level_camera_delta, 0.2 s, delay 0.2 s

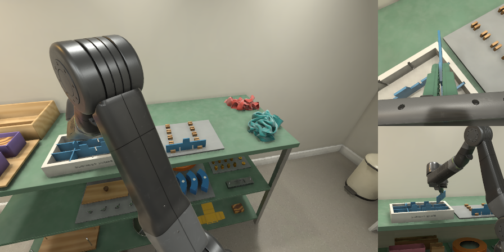R -298 436 649, 21 68 70, 96 -1 -28, 4. Base. Camera 595, 0 58 82, 100 0 0

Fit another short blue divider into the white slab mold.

R394507478500451500496 B500500500
